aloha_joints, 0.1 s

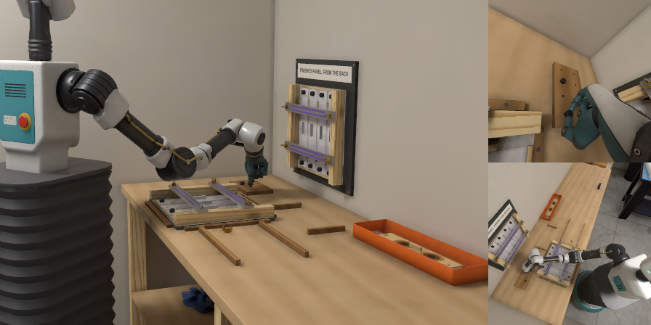R joints 41 20 71 33 -77 -28, 621 -348 29, 0 0 -100, 93 37 0, 3, tips 18 33 106, 18 59 108, 6 43 66, -9 40 59, -21 40 54. Torso joints 356. Base. Camera -1290 -1387 509, 86 48 -18, 49 -87 1
[0.712, 0.348, 1.234, 0.582, -1.352, -0.481, 0.03, 0.018, 0.033, 0.106, 0.018, 0.059, 0.108, 0.006, 0.043, 0.066, -0.009, 0.040, 0.059, -0.021, 0.040, 0.054, 0.356, 0.000, 0.000, 0.000]

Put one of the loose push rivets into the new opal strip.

[0.627, 0.434, 1.370, 0.718, -1.421, -0.524, 0.00, 0.019, 0.039, 0.104, 0.019, 0.052, 0.104, 0.006, 0.043, 0.064, -0.009, 0.041, 0.057, -0.021, 0.040, 0.053, 0.356, 0.000, 0.000, 0.000]
